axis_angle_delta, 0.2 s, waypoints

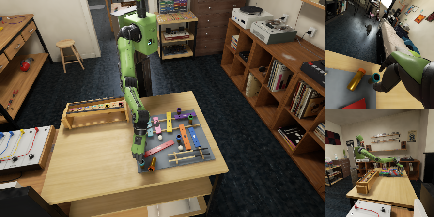R 617 -568 93, -1 -1 -100, 53 -85 0, 24, tips 15 20 124, 15 74 126, 7 44 74, -10 40 66. Base. Camera 1127 -900 981, -53 52 -68, 72 69 -3

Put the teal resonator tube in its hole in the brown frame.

position: 0.2 -1.1 -0.4; rotation: 0.61 -0.47 -0.64 1.0; gripper: 2.5; thumb: 0.0 0.0 0.0; index: 0.0 0.0 0.0; middle: 0.0 0.0 0.0; ring: 0.0 0.0 0.0
base: 0.0 0.0 0.0
